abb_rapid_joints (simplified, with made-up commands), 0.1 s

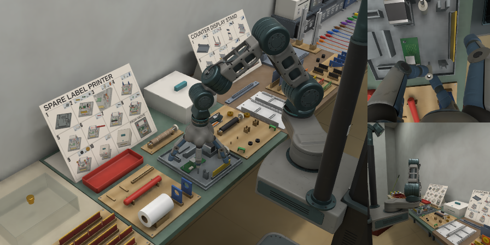R joints 44 -100 26 111 0 42 -71, 387 187 71, 0 0 -100, -60 80 0, 9, tips 0 -14 156, 97 0 155, 0 14 157, -98 0 155. Torso joints 578. Base. Camera -374 1217 1130, 51 -64 -58, -77 -64 2
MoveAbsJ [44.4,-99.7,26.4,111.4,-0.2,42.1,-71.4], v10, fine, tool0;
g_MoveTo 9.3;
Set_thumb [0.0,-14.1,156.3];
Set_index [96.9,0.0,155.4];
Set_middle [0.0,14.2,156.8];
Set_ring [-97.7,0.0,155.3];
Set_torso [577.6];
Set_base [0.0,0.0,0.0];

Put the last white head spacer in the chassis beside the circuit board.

MoveAbsJ [44.2,-99.5,29.6,112.0,-0.2,38.2,-71.4], v150, fine, tool0;
g_MoveTo 0.0;
Set_thumb [0.0,-3.8,150.9];
Set_index [97.0,0.0,155.4];
Set_middle [0.0,-2.8,147.3];
Set_base [0.2,0.0,0.0];
